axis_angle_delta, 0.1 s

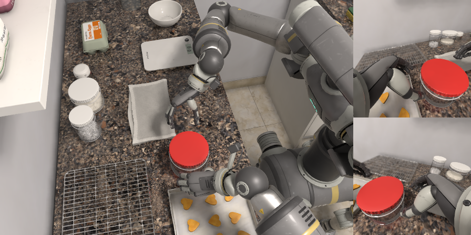R 612 -53 111, 3 58 -82, 100 -5 1, 62, tips 12 2 105, 17 76 105, 3 76 105, -11 77 102, -23 78 91. L 613 112 110, 3 -57 -82, -100 -5 0, 62, tips 12 -2 104, 18 -77 105, 3 -77 105, -10 -77 102, -23 -78 91. Camera 688 432 871, -6 -56 -83, -98 17 -4

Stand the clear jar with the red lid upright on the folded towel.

right position: 0.1 0.2 -2.6; rotation: 0.06 0.74 -0.67 0.1; gripper: 6.2; index: 0.0 0.0 0.0; middle: 0.0 0.0 0.0; ring: 0.0 0.0 0.0; little: 0.0 0.0 0.0
left position: 0.0 -0.3 -2.7; rotation: 0.19 0.02 0.98 0.4; thumb: 0.0 0.0 0.0; index: 0.0 0.0 0.0; middle: 0.0 0.0 0.0; ring: 0.0 0.0 0.0; little: 0.0 0.0 0.0
